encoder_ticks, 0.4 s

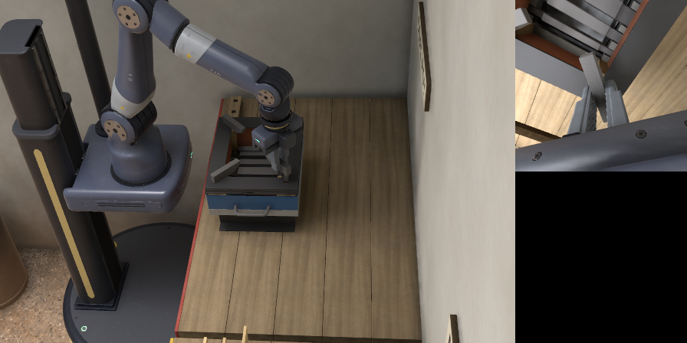R joints 21 23 86 0 72 -157, 454 -150 214, -1 1 -100, 70 72 0, 14. Torso joints 410. Base. Camera 641 -1453 1465, -13 71 -69, 99 10 -8
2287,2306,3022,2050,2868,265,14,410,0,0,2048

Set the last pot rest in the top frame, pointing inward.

2286,2315,3033,2050,2848,269,0,410,0,0,2048
